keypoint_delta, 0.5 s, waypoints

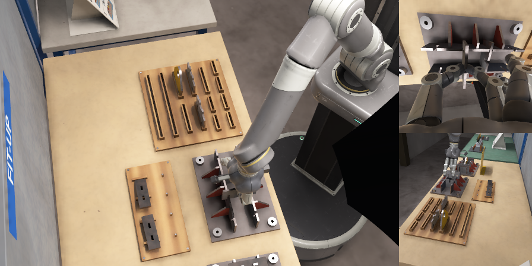R 164 1377 659, -2 99 12, -21 -12 97, 0, tips 0 -13 175, 30 95 176, 0 8 177, -30 100 175. Base. Camera 1477, 2 85 53, 100 -3 0

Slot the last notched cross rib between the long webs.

R501512499498500501498499501t500523488i500500500m500467479r500500500 B500500500
